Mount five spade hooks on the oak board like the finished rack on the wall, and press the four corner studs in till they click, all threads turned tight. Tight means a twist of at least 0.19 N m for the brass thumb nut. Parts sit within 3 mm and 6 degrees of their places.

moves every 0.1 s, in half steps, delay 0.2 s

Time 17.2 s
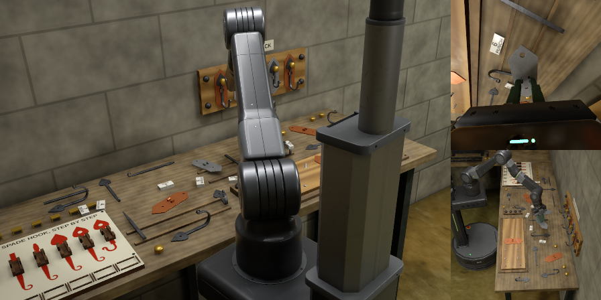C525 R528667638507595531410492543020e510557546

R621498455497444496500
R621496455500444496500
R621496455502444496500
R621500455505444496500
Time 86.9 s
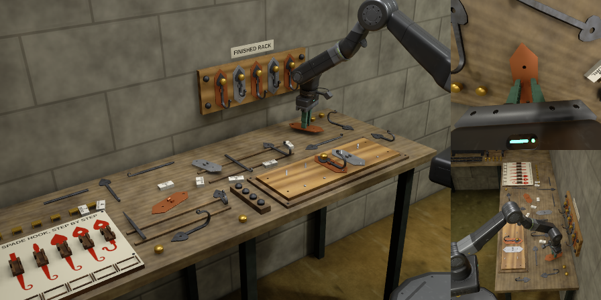C525 R571684690494600504442500419020e619564631

R536440451502442496500
R537454445500424496500
R540468440500418496500
R544476437500416496500
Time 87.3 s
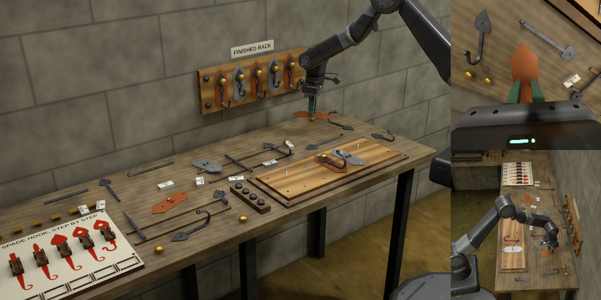C525 R577670681495600503472501404020e625551623

R545484436500416496500
R543490435500416496500
R543494435499416497500
R543494435499416497500
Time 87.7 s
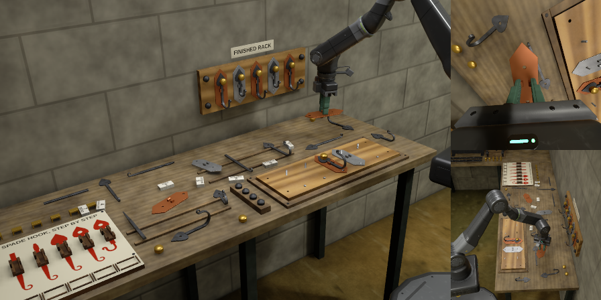C525 R586666668497600501534501406020e631542615

R543496435498414499500
R543498435496414498500
R545502436496416498500
R544504433496416498500
